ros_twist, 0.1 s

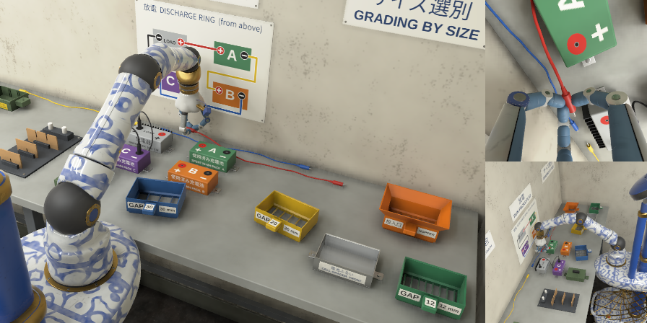R 662 31 906, 7 -1 -100, -55 83 -5, 7, tips 0 -10 130, 13 9 131, -8 0 129. Base. Camera -572 -617 1690, 79 30 -54, 39 -92 6

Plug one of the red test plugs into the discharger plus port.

twist: {linear: {x: -0.013, y: 0.023, z: 0.096}, angular: {x: -0.44, y: -0.39, z: 0.48}}
gripper: {position: 0.000}
thumb: {thumb_x: 0.000, thumb_y: 0.000, thumb_z: 0.000}
index: {index_x: 0.000, index_y: 0.000, index_z: 0.000}
middle: {middle_x: 0.000, middle_y: 0.000, middle_z: 0.000}
cmd_vel: {linear: {x: 0.000, y: 0.000}, angular: {z: 0.00}}
